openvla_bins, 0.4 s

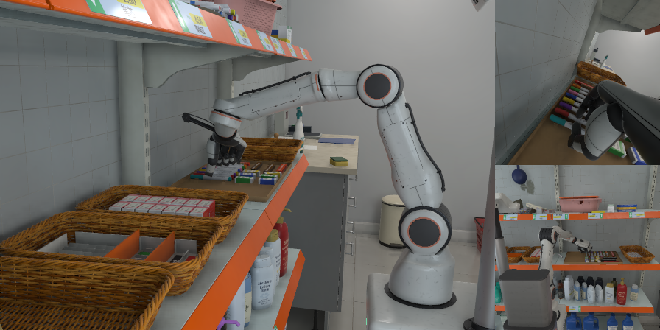R -115 24 1576, -26 86 43, 21 -39 90, 2, tips 25 49 155, 25 84 157, 9 62 105, -14 57 94, -30 56 84. Base. Camera 357, 1 -98 -19

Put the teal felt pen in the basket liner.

125 133 128 128 128 128 4 128 128 128 128 128 128 128 128 128 128 128 128 128 128 128 128 128 128
